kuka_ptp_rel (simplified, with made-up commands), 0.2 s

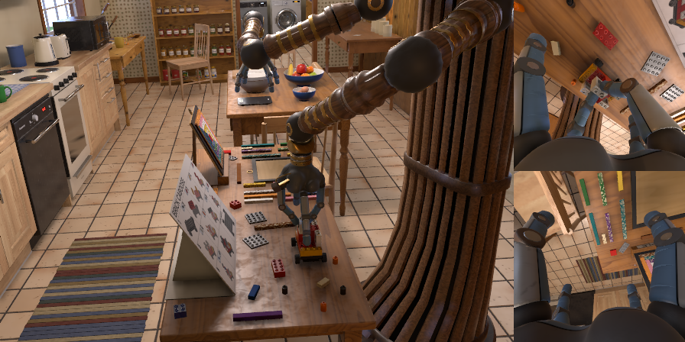R joints 29 66 79 95 -67 -102 -130, 259 -852 1074, 0 0 -100, 98 18 0, 195, tips 0 -110 179, 109 0 179, 0 109 179, -109 0 179. L joints 31 85 -124 111 71 -60 -115, 546 85 900, 0 0 -100, 93 -37 0, 10, tips 0 14 178, 121 0 175, 0 -15 179, -116 0 177. Torso joints 481. Base. Camera 1150 1199 1598, -36 -85 -39, -91 41 -4

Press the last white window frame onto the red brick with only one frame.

L: PTP_REL {A1 -0.23, A2 -0.38, A3 -0.09, A4 -0.89, A5 0.91, A6 -0.09, A7 -0.98}
L: GRIP(0.0)
